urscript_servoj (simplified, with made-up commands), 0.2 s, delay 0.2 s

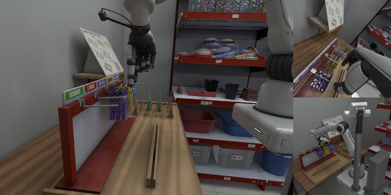R joints -15 22 94 -65 89 93, 636 7 269, 6 0 -100, 1 -100 0, 49, tips 21 18 177, 21 114 178, 9 62 104, -14 59 91, -31 56 83. Torso joints 588. Base. Camera 518 644 356, 9 -97 -24, -99 -10 4
servoj([-0.2544, 0.3771, 1.6466, -1.1262, 1.5518, 1.6221])
rq_move(164)
set_thumb([0.021, 0.018, 0.177])
set_index([0.021, 0.114, 0.178])
set_middle([0.009, 0.062, 0.104])
set_ring([-0.014, 0.059, 0.091])
set_little([-0.031, 0.056, 0.083])
set_torso([0.588])
set_base([0.000, 0.000, 0.0000])

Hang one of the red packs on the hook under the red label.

servoj([-0.1031, 0.2064, 1.8926, -1.1133, 1.3765, 1.6315])
set_index([0.021, 0.115, 0.178])
set_middle([0.009, 0.062, 0.105])
set_ring([-0.014, 0.058, 0.093])
set_little([-0.030, 0.056, 0.084])
set_base([0.000, 0.000, 0.0001])
